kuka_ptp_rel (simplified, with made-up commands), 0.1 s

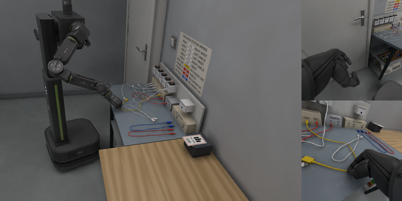R joints -52 21 38 108 32 -30 53, 215 -528 11, 37 18 -91, 44 -90 0, 0, tips 13 36 103, 14 43 104, 6 38 53, -9 36 47, -18 35 42. L joints -49 39 44 131 93 -69 -8, 271 317 181, -14 -51 -85, -97 26 0, 15, tips 14 -20 90, 14 -58 91, 6 -37 62, -8 -34 56, -18 -33 50. Torso joints 780. Base. Camera -400 -1719 843, 52 70 -49, 83 -54 10

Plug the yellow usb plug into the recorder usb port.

R: PTP_REL {A1 0.44, A2 -0.37, A3 0.31, A4 0.20, A5 -0.59, A6 -0.89, A7 0.40}
R: SET_thumb({thumb_x -0.5, thumb_y -3.8, thumb_z 1.3})
R: SET_index({index_x -0.4, index_y 3.5, index_z 1.4})
R: SET_middle({middle_x 0.0, middle_y 0.0, middle_z 1.0})
